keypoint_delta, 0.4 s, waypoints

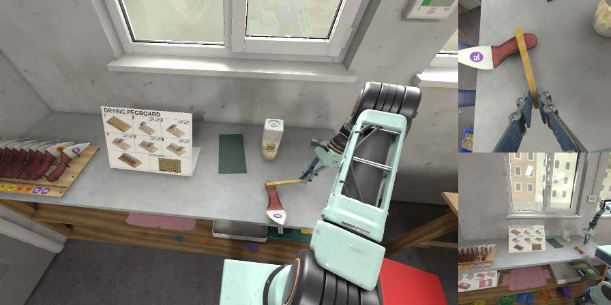R 339 709 464, -43 88 -20, -7 19 98, 13. Base. Head 6 49. Camera 762, 0 75 66, 100 0 0

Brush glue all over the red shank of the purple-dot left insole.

R499505507502500500502500491 B500500500 E499500
